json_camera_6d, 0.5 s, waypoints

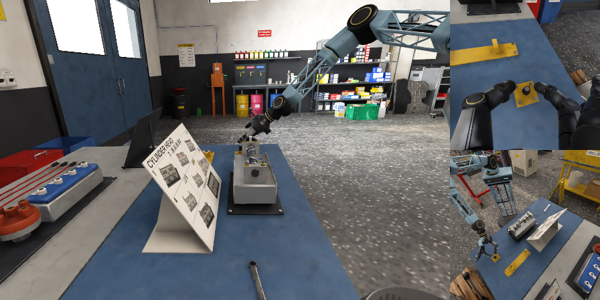R 100 -66 1284, -67 55 50, 35 -35 87, 36, tips 0 -30 176, 30 125 157, 0 28 178, -30 125 157. Base. Camera 465, -3 -94 -33
{"arm": {"position": [0.100, -0.066, 1.284], "rotation": [-0.651, -0.758, -0.047, 0.350, -0.355, 0.867], "gripper": 0.036, "thumb": [0.000, -0.030, 0.176], "index": [0.030, 0.125, 0.157], "middle": [0.000, 0.028, 0.178], "ring": [-0.030, 0.125, 0.157]}, "base": [0.000, 0.000, 0.000]}

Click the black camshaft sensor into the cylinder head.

{"arm": {"position": [0.101, -0.053, 1.299], "rotation": [-0.632, -0.770, -0.091, 0.308, -0.357, 0.882], "gripper": 0.036, "thumb": [0.000, -0.031, 0.176], "index": [0.030, 0.125, 0.156], "middle": [0.000, 0.028, 0.178], "ring": [-0.030, 0.124, 0.157]}, "base": [0.000, 0.000, -0.001]}
